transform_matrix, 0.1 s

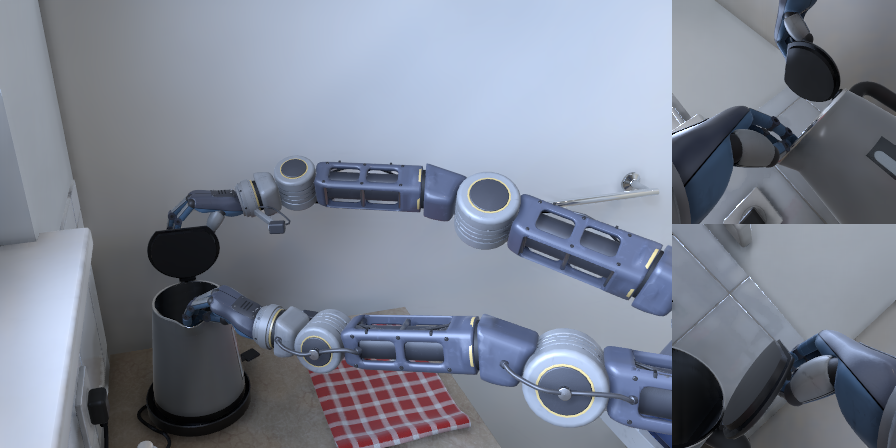R 927 -540 289, 65 3 -76, 76 -3 65, 7, tips 11 29 103, 14 47 104, 3 51 106, -10 47 102. L 913 -413 209, 65 -48 -59, -47 35 -81, 0, tips 12 -50 99, 20 -47 104, 3 -42 103, -11 -51 102. Camera 937 435 780, -25 -86 -44, -96 27 0
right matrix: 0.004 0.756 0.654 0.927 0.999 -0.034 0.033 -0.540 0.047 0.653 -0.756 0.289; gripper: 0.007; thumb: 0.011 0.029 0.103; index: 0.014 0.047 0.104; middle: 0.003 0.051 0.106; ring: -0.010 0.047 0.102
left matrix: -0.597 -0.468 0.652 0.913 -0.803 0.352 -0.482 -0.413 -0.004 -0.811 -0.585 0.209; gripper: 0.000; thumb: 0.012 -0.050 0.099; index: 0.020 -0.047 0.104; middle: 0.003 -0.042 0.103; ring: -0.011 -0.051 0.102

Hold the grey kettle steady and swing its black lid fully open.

right matrix: 0.007 0.758 0.653 0.926 0.999 -0.033 0.028 -0.542 0.043 0.652 -0.757 0.291; gripper: 0.000; thumb: 0.009 0.047 0.095; index: 0.015 0.042 0.102; middle: 0.003 0.045 0.103
left matrix: -0.595 -0.470 0.652 0.913 -0.804 0.350 -0.481 -0.413 -0.002 -0.810 -0.586 0.209; thumb: 0.011 -0.042 0.101; middle: 0.003 -0.043 0.104; ring: -0.010 -0.049 0.102
